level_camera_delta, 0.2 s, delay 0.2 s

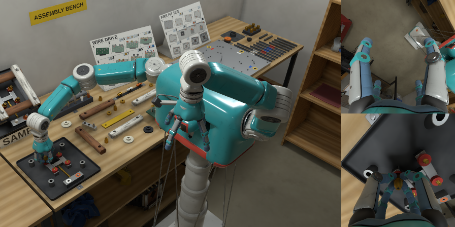R -484 1193 1147, -1 100 0, 81 1 -59, 13, tips 0 -13 121, 14 0 121, 0 14 122, -13 0 121. L 85 664 758, 0 100 0, -72 0 69, 126, tips 0 73 123, 73 0 123, 0 -73 123, -73 0 123. Base. Camera 1240, 4 62 79, 100 -6 0

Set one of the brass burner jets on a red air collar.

R500502502500595500487t500519488i474497482m502473481r524497484 L500500500 B500500500
